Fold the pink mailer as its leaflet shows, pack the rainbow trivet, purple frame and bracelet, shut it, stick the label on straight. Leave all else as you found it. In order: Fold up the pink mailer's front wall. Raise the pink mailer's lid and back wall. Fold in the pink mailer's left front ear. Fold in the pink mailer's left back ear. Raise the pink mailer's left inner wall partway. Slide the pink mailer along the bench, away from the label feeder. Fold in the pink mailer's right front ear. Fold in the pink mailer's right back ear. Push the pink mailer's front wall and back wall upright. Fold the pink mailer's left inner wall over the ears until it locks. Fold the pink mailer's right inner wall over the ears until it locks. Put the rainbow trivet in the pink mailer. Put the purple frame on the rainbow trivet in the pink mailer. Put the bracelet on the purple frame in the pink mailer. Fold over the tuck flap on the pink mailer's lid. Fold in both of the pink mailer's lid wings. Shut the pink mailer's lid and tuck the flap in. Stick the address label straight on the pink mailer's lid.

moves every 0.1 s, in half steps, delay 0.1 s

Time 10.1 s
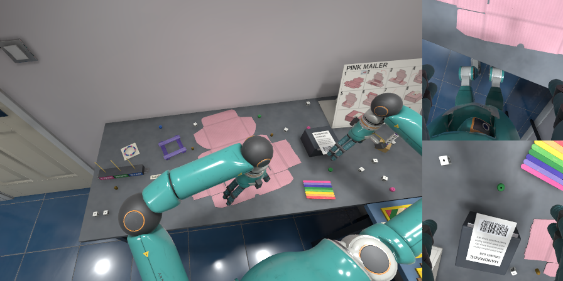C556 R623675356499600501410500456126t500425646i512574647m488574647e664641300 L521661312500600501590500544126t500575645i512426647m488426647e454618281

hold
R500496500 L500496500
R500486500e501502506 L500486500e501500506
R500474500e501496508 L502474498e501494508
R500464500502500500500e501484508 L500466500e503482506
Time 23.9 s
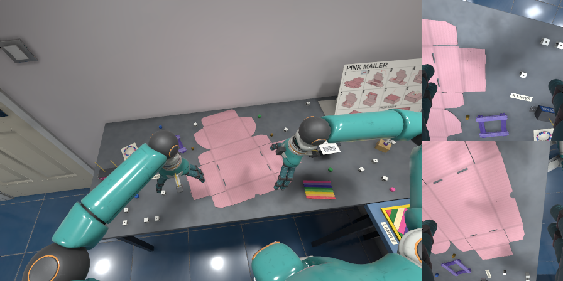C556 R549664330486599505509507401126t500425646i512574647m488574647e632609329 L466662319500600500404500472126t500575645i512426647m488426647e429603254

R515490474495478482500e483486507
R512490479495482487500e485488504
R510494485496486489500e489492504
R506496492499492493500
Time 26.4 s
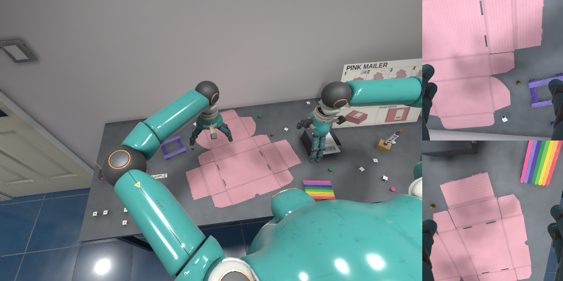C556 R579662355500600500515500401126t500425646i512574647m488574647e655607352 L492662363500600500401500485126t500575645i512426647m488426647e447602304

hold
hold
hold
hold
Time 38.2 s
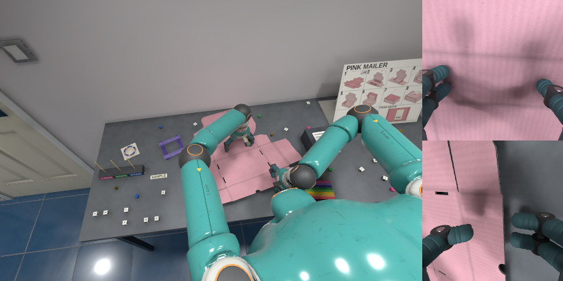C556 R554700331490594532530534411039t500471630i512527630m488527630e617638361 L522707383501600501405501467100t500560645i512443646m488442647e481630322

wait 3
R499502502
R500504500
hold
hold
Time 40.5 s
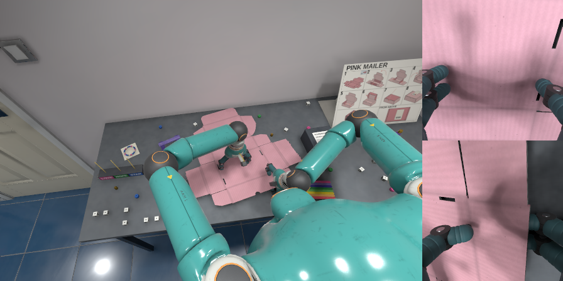C556 R552708337486591540529542414039t500471630i512528631m488528631e619642360 L516706358500600499405499468100t500559645i512442646m488442647e460627314

L499542496
R500500500498500499500 L500548494
R499500504487500496500m500499499 L498546493
R497498508473500491500 L496546492i500498501
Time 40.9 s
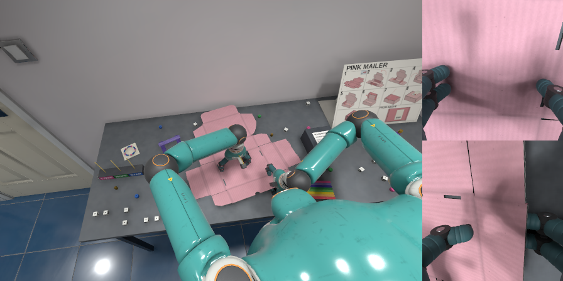C556 R552708337486590540530543414041t500471630i512529631m488529632e619642359 L516707358501600501405501468100t500560645i512444646m488443646e459628313

R496492511468500489500m500498498 Lt500498501i500497501m500498501
R496488513469500492500i500498498 Li500496501
R499504502511500504500i500497498 L499502504500500500500t500497502m500497501
Rm500497498 Li500495501
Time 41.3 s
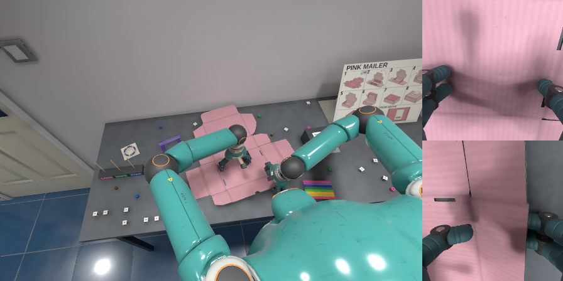C556 R552708338493597522532523408042t500471630i512530631m488530631e621639360 L516707358501600501405502468100t500560645i512444646m488443646e459628313

R499498497i500497499 Lt500497501
Li500500501
Li500501500m500501500
R500500500500500500500 L502508501i500502500
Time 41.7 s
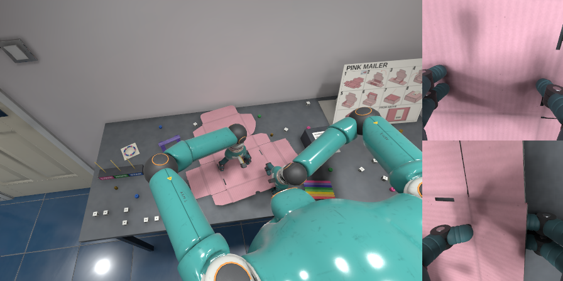C556 R552709338490594531531533411040t500471630i512527630m488528630e620640360 L516707359501600501405501468102t500560646i512439647m488441647e459628313

R502500501506500502500 L502512501
R503500503511500504500m500499500 L500516500i500503500
R503498503513500504500 L500520500t500496501
R503496505504500501500 L500520500i500503500
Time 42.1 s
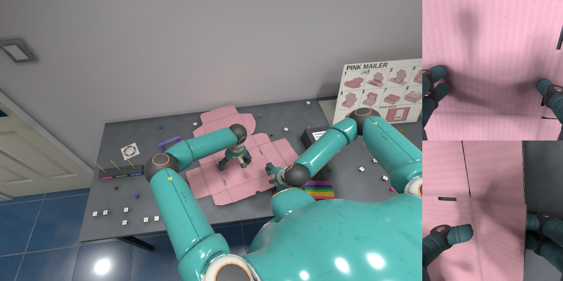C556 R553709338488592537530539413040t500471630i512528630m488528630e620640360 L516707359501600501405501468102t500560645i512440647m488441647e459628313

R500496506487500496500 Lm500501500
R499496510473500491500 Lt500495501i500503500
R497494509468500489500
R496490513470500490500 Li500503500
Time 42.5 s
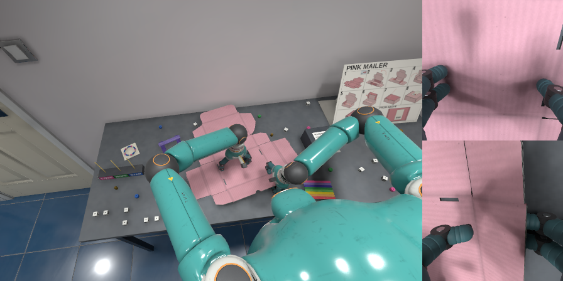C556 R553708339491596527532528409040t500471630i512528631m488529631e622637361 L516707359501600501405501467102t500560645i512441646m488441646e460628314

R494482517475500494500m500497499 Lt500494501
R492474523477500494500 Li500503501
R489472528475500492500 Li500503501
R484474535479500493500 Lm500502501
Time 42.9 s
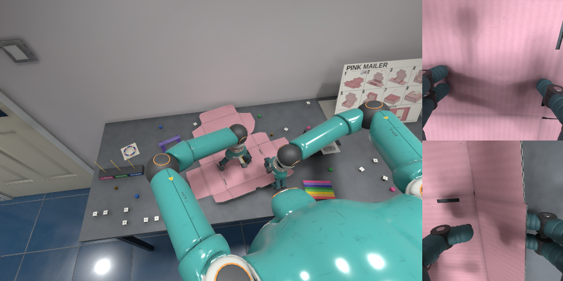C556 R552705341497599510533511406041t500471630i512529631m488529631e624633362 L516707359500600501406501467102t500560645i512441646m488441646e460628314

R483476543486500497500m500496499 Lt500494501
R482482547492500499500
R482490549 Li500503501
R483500551i500497499 Lm500503501
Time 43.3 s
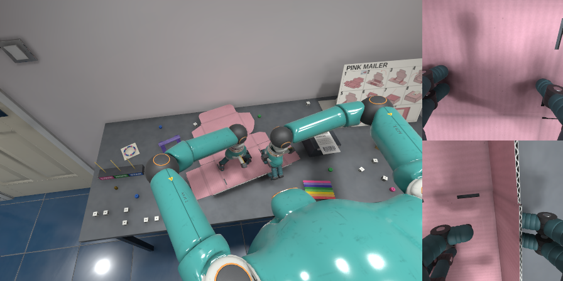C556 R549701350500600499533499406041t500471630i512528631m488529631e622628363 L516707359501600501406501467101t500560645i512442646m488441646e460628314

R483512549m500495498 Li500503501
R485520545 Lt500494501
R488528540
R490534535
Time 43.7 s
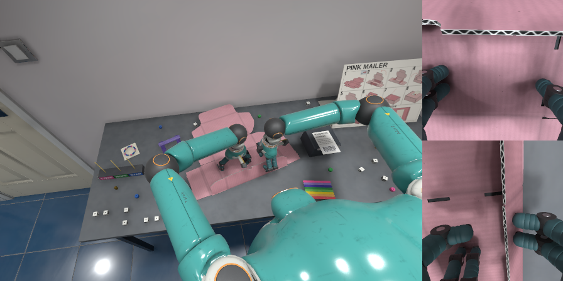C556 R546703359500600499533499406040t500471630i512528630m488529631e619630363 L516707359501600501405501468100t500559645i512442647m488441647e460628313

R492538529
R495538526m500494500 Lm500503500
R497534520m500493501
Ri500496503m500492502
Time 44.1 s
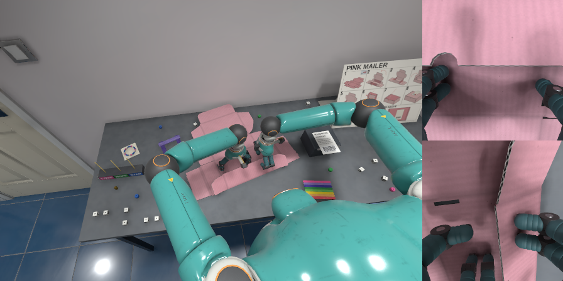C556 R544706362500600497534497406042t500471630i512530627m488531628e618632362 L516707359501600502405501468100t500559645i512442647m488442647e460628313

Rm500491503
R501518511i500495504m500490503
R504498499i500495505
R510482482m500490503 Lm500501500
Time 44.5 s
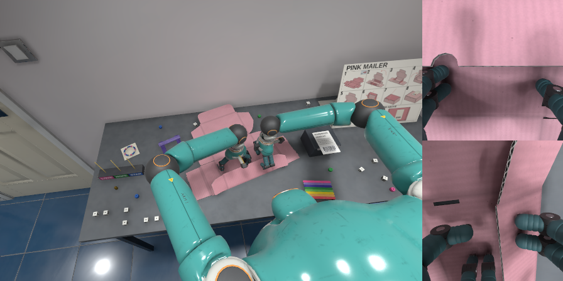C556 R544706362500600496534497406042t500471630i512529628m488531629e618632362 L516707359501600502405501468100t500559645i512443647m488443647e460628313

R514474465i500497503 Li500502501
R518476453i500500501
R517486449i500502499 Li500501501m500500501
R516500453i500503498m500500499
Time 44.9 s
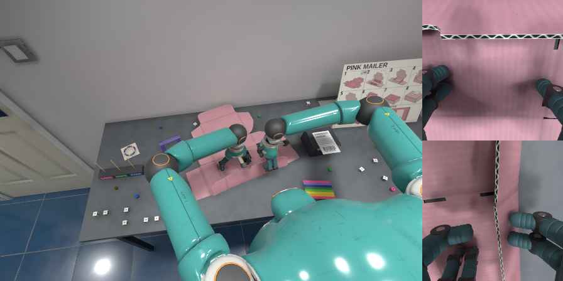C556 R548701353500600499533499406035t500471630i512525633m488522632e622629363 L516707359501600501405501468099t500559645i512442647m488443646e459628314

R514510458m500502499
R510512470m500505499
Rm500506500
Lt500494502i500501500
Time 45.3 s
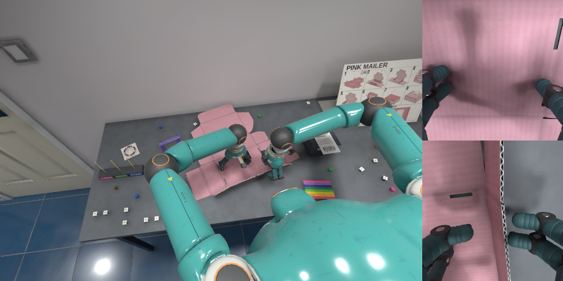C556 R550702345500600500533500406038t500471630i512528631m488524631e623630362 L516707359501600501405502468099t500559645i512442647m488443647e459628313

R500502500m500503500 Lm500499500
hold
R500490500t500494502i500506503m500507503 L499508497
R499466502t500491508i500515514m500515514 L499482497t500494501
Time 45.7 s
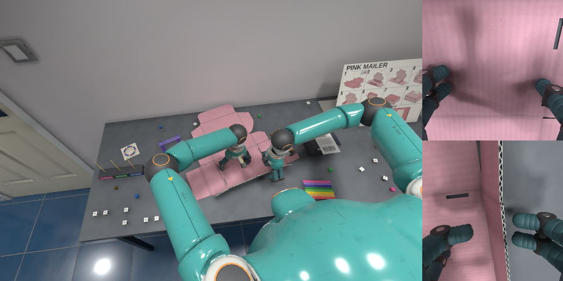C556 R551702345500600499533499406040t500471630i512528631m488528631e623630362 L516707359501600501405501468099t500559646i512442647m488443647e459628313

R498446506t500481515i500517514m500517514 L499456497
R499440510t500475513i500526511m500526511e501456503 L491438497t500502499i500499500
R496446520t500472508i500523505m500522505 L483446488498510499500t500505499
R493450540t500477502i500521502m500521502 L473458485498528499500
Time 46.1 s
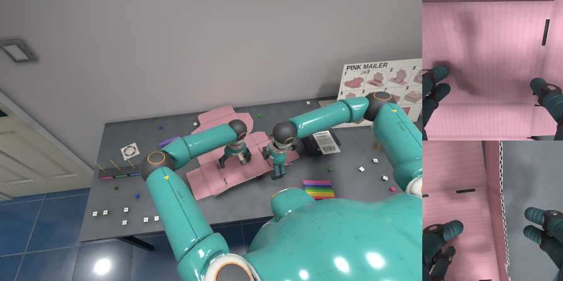C556 R550690347500600500533500406085t500449645i512551646m488551646e624622363 L515697358501600501405501469095t500555647i512443647m488442647e456621312

R490456560500498500500t500483500i500513501m500514501 L467470480498544499500t500503499
R487460576i500509500m500509500 L459472478500554500500
R486462586500498500500 L454472474500558500500e462472468
R487464589498496499500 L450476473500558500500e459472465
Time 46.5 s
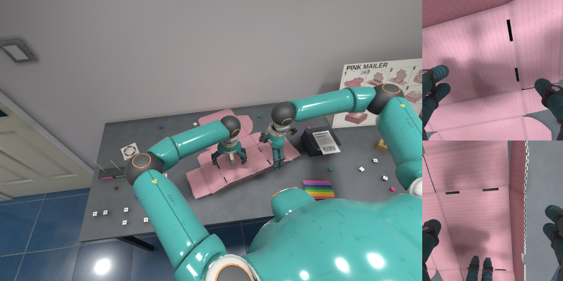C556 R548681358500600500534500406123t500429646i512569647m488569647e624617363 L508691354501600501400501497099t500559646i512442647m488442647e450618308

R485464588 L448476472498558499500
R485468588500498500500 L449478470498560499500
R485464590502498501500 L448474472500560500500
R487466589503498499500 L447478469499558502500
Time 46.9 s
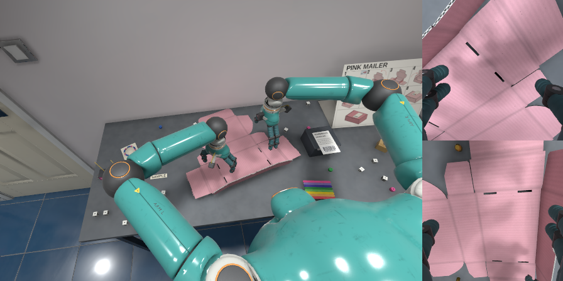C556 R545673378500600499536499407126t500427646i512571647m488571647e619614364 L497685348501600501409501541100t500559645i512442647m488442647e441612299

R489472570503498499500 L447478469497558501500
R494486536 L448476472498558499500
L449476470500558500500
R502504501500500500500 L449476470500560500500e473476449
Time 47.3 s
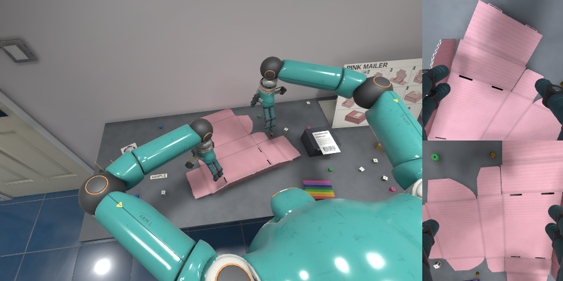C556 R542667392500600499538499407126t500427646i512571647m488571647e612611364 L486679342501600500434500576100t500559645i512442647m488442647e433609289

L460480476500548500500
L479490489500524500500
hold
R500502500
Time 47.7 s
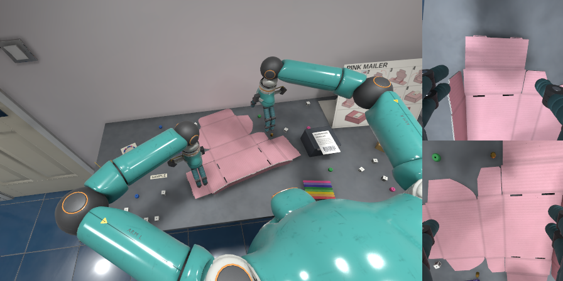C556 R542667392500600499538499407126t500427646i512571647m488571647e612611364 L477675337500600501462500593100t500559645i512442647m488442647e429605280

hold
hold
hold
R501502498
hold
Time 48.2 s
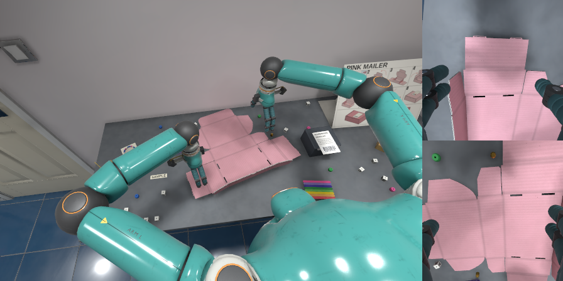C556 R542667392500600499538499407126t500427646i512571647m488571647e612611364 L477675337500600500462500593100t500559645i512442647m488442647e429605280

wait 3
Rt500499500i500501500m500501500
Rt500498500i500502500m500502500
R498500499i500503500m500503500 L500500500
hold
R500500500t500499500
hold
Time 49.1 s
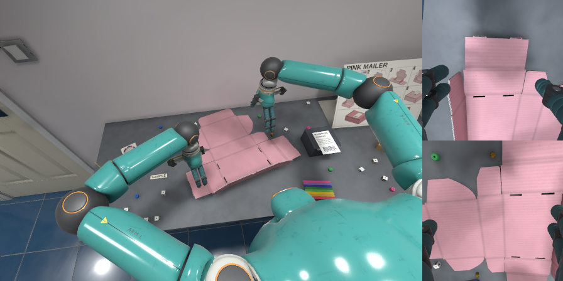C556 R542667392500600499538499407126t500425646i512575647m488574647e612612364 L477675337500600500462500593100t500559645i512442647m488442647e429605280

hold
R500502500 L500502500
R500520500498500499500e500524506 L500516500496500499500e496528507
R500542500496500499500e502564520 L501536498e487566513
R501562498e504596531 L501554498496502499500e480594516
R500558500498500499500e507598530 L500556500e480596516
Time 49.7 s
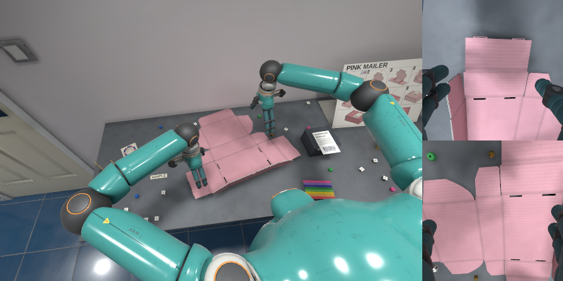C556 R542672391501600497538497407126t500424646i512575647m488574647e612618366 L477679337501600498462502593100t500559645i512442647m488442647e428612282

R499544502e504586525 L500548500e484588511
R498534499502500501500e501572522 L500538500e486576510
R498532499e500568519 L500534500e490570511
R500530500502500501500e499566516 L499532502502500501500e490568509
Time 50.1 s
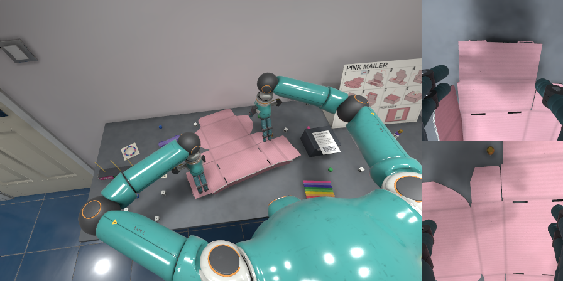C556 R542684391501600497538497407126t500424646i512575647m488574647e613638372 L477691336501600498463503593100t500559645i512442647m488442647e424631284

R500524500504500501500e497560514 L499528502504500501500e493566508
R500512500e496550513 L499516502e495558509
R500498500e494526506 L499502502502500501500e497534508
Le501512503
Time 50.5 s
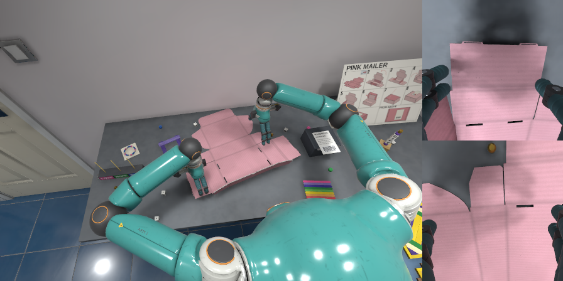C556 R543689392500600499537499407126t500424646i512575647m488574647e613652375 L477697337501600500463501593100t500559645i512442647m488442647e422647286

hold
R500508500501500498500
L500504500
R497502509498500499500t500503500i500498500m500498500 L500504500
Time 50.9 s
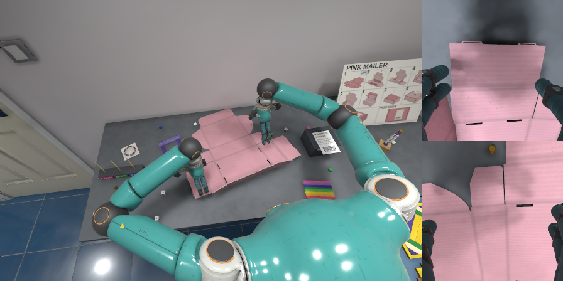C556 R543688392500600499537499407126t500424646i512575647m488574647e613651375 L477696337501600500463500593100t500559645i512442647m488442647e422647286

R485500544494500498500t500506502i500495501m500495501e475468504 L495518503
R476498578491500497500t500503500i500497500m500497500e449444506 L490534505499498502500
R473498588489500496500t500506502i500495502m500495502e430452502 L490538505
R476504578491498497500t500499499i500501499m500502499e419472496 L492536504
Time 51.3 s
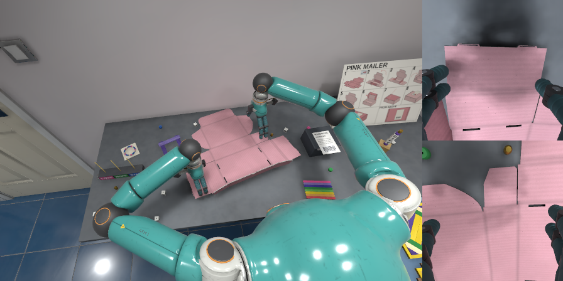C556 R539688403502600494537494407124t500429647i512570647m488570648e603643376 L476701338500600500462500593100t500559645i512442647m488442647e422649286

R478510564494498498500t500504501i500496501m500497501 L495532503
R483516551t500497499i500502499m500502499 L495528503
R486526542t500498499m500501499 L498528499
R487528533 L500526500
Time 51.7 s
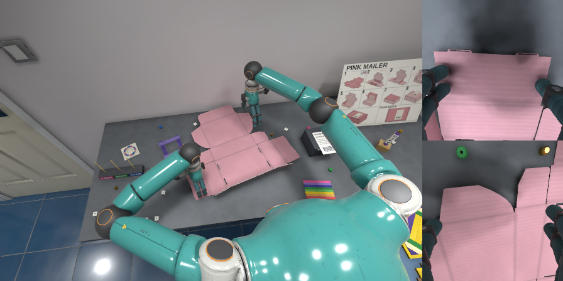C556 R534690416504599490538489408122t500430647i512569648m488569648e587641373 L475707338500600500462500593100t500559645i512442647m488442647e422652285

R491520520 L501522498
Lt500501500i500501500
hold
Lm500502500
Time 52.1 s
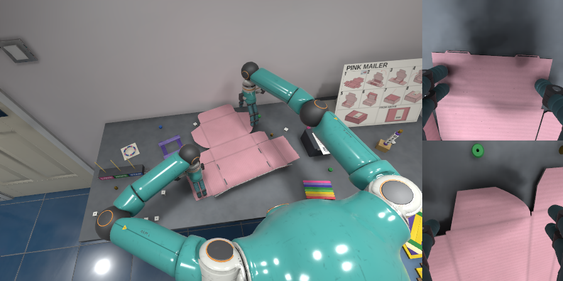C556 R533694419504599490538489408126t500428646i512571647m488571647e583641372 L474707339500600500462500593100t500558645i512441646m488441646e422652285

Lt500501501
L503522499
Lt500501501m500502501
R499502504 Li500502501
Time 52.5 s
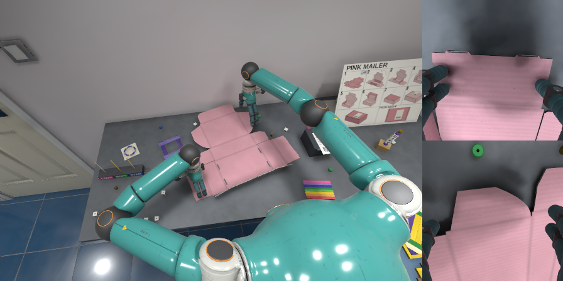C556 R533694419504599490538490408126t500428646i512571647m488571647e583641372 L475707338500600500462499593100t500559645i512441646m488441646e422652285

Lm500503501
hold
hold
R497522501 Lt500502500m500503501
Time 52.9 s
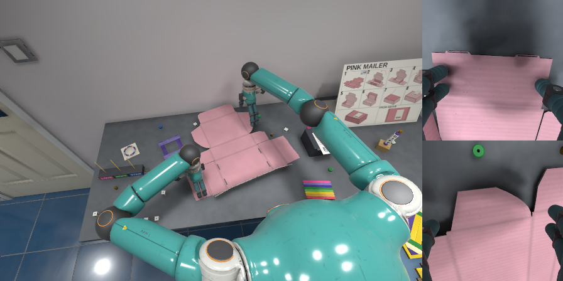C556 R533694420504599490538490408126t500428646i512571647m488571647e583641372 L475707338499600500462499593100t500559646i512441646m488441646e422652285

R497542501 Lm500503502
R496552501 Lm500504502
R496546501
R499530496501498498500
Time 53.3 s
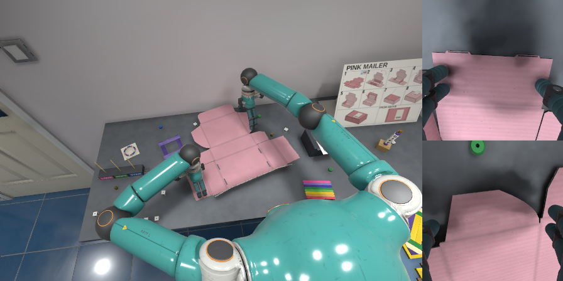C556 R532703419504599490538490408126t500428646i512571647m488571647e582646371 L475707338500600500462500593100t500559645i512442646m488441646e422652285

R503512492 Li500502501
R506504489500500500500
R506500489
R503490492
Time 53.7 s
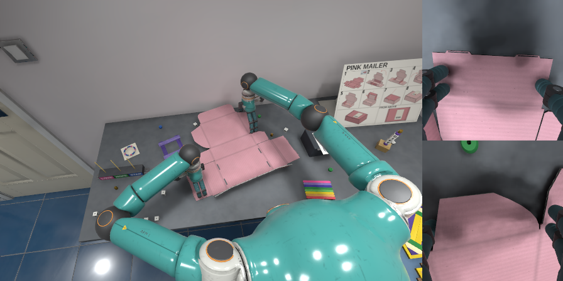C556 R533704417504599491539490408126t500428646i512571647m488571647e586648372 L475707338500600500462500593100t500559645i512442647m488441647e422652285

R500482494 Lt500502501
R500472494
R503462491502500501500
R504454487504500501500t500507502i500498501m500497501 Lt500502500m500504501
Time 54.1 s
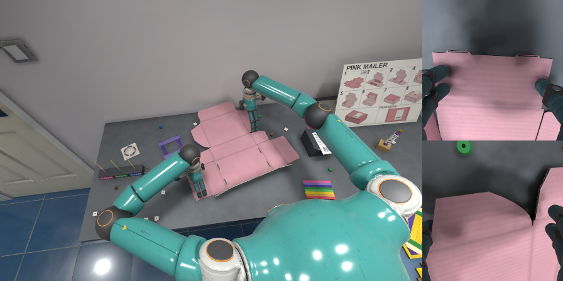C556 R534699415504600491538490408126t500426645i512571647m488571647e589646373 L475707338500600500462500593100t500559646i512442647m488441647e422652285

R506446481505500504500t500512503i500493502m500493502e541476510
R510436472507498504500t500522505i500486504m500485504e554470510
R513430460509498503500t500524505i500484504m500484504e556474508
R517436451508500503500t500528504i500482503m500482503e555476506 Lm500505502
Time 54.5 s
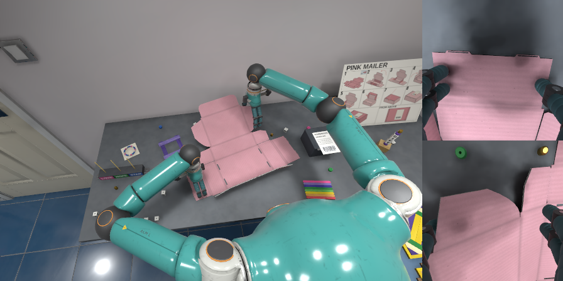C556 R537684409501600499538498408104t500438648i512560650m488559650e602640376 L475707338500600500463500593100t500559646i512442647m488442647e422652285

R519442443503500503500t500525502i500484502m500484502e554460503 Li500502501
R524450430t500523500i500486500m500486500e558448498
R529456421t500517498i500489499m500489499e554450495 Lm500505501
R532462418492498497500t500508497i500494497m500495497e547454493 Lt500503500
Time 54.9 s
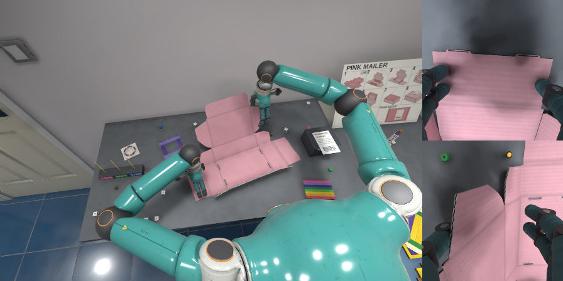C556 R542673397500600501538501408066t500461650i512544652m488543651e611633376 L475707338500600500463500593100t500559646i512442647m488441647e422652285

R533468414487498496500t500468494i500521495m500521495e539462492
R533474414482500492500t500461493i500523496e533462490 Li500502500m500505501
R533480414478500490500t500463492e524468491
R531488420475500492500t500477492
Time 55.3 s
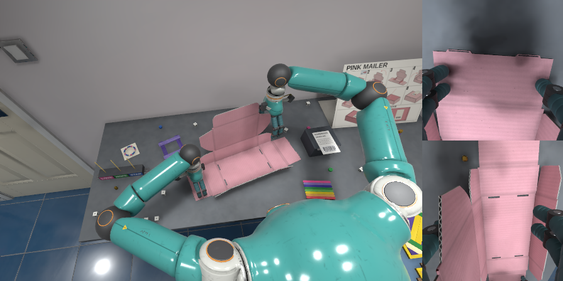C556 R551666375505599490539489408113t500430643i512560647m488560647e622622373 L475707338500600500463500593100t500559646i512442647m488442647e422652285

R530496424473500491500 Lt500502499m500505501
R528502429476500490500t500496498
R527514431476500490500t500502501m500501500
R526524435476500490500t500506504e517516499
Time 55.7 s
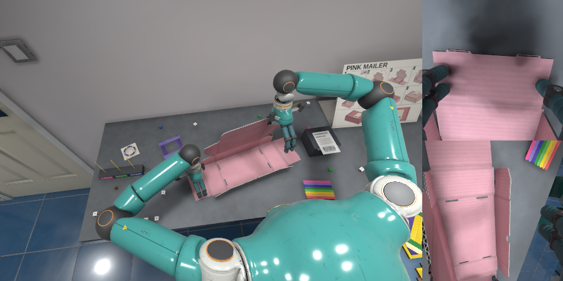C556 R558667358512595473537470412126t500418638i512563647m488562646e626624373 L475707338500600500463500593100t500559645i512442647m488442646e422652285

R523532438476500490500t500509505e513516500
R520542446478500490500t500511506
R518548453477500492500t500512505 Lt500502501m500506501
R514544465479500493500t500512504
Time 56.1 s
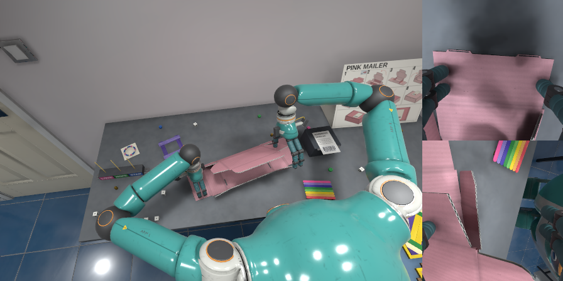C556 R563674345518589458534454418118t500428644i512563647m488563646e628629373 L475707338500600500463500593100t500560645i512442646m488442646e422652285

R510538476485500493500t500511503
R505528485489500494500t500510502
R503518492
Rt500507501 Lt500501500
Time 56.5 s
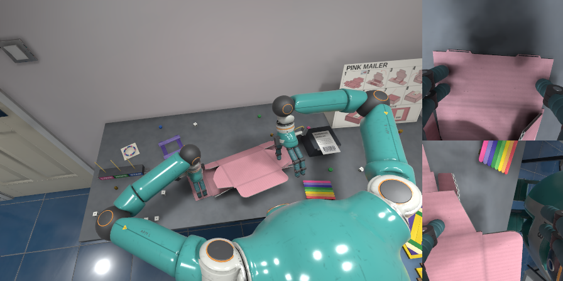C556 R565680341521585451533447422109t500436646i512563647m488563646e628634374 L475707338500600500463500593100t500560646i512442646m488442646e422652285

hold
hold
Rt500502500
R497500503t500501500 Li500501501
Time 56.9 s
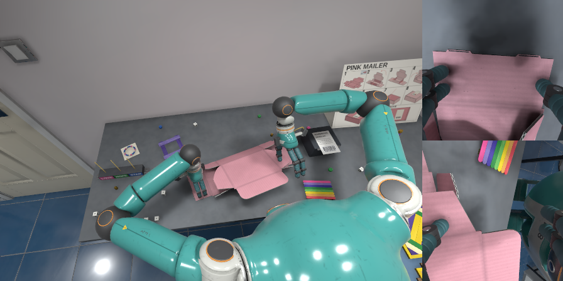C556 R565680341521585451533447422106t500439646i512563647m488563646e628634374 L475707338500600500463500593100t500559645i512442646m488442646e422652285

R493482515506500502500t500499500
R487462527513500506500
R482452542518500508500t500497500
R478452554520500509500e491460497
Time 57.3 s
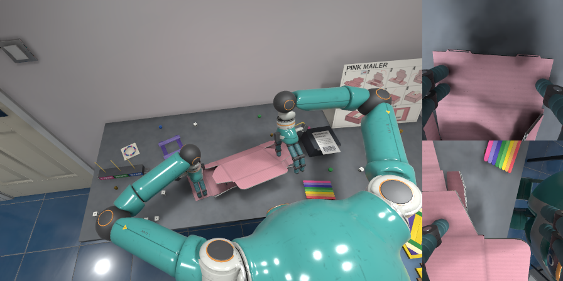C556 R563673346517589459535455418107t500439646i512563647m488563646e628629373 L475707338500600500463500593100t500559645i512442647m488442646e422652285

R474458563522500510500t500498500
R473468567523500508500t500498499 Lt500501501
R470480570523500508500t500498499 Lm500506502
R469488574522500510500
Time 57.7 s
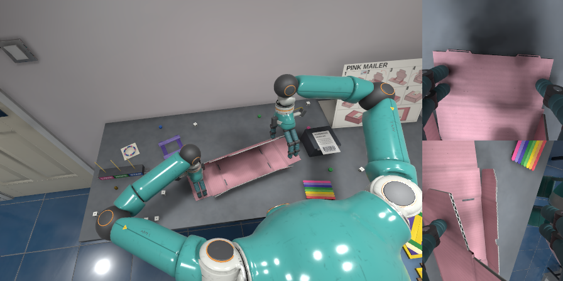C556 R558666359512595472537470412109t500436646i512563647m488563646e626624373 L475707338500600500463500593100t500559645i512442647m488442646e423652285

R470498576522500510500e485490501
R469506580523500508500e485492501 Lt500501500
R466512583523500508500 Lm500507501
R464516583520500509500 L498524499
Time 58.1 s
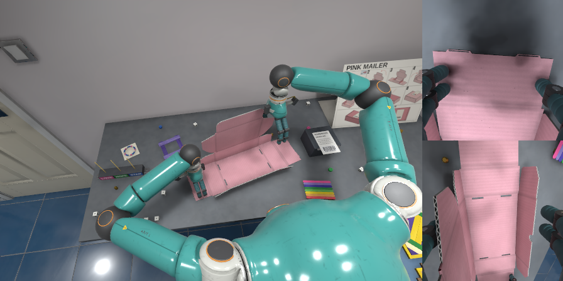C556 R551666375505599488538487409111t500435645i512563647m488563646e622623373 L475707338500600500463500593100t500559646i512442647m488442647e422652285

R470524576516500508500 Li500501500
R474524565515500505500
R478522552
R488516540 L498516499t500501500
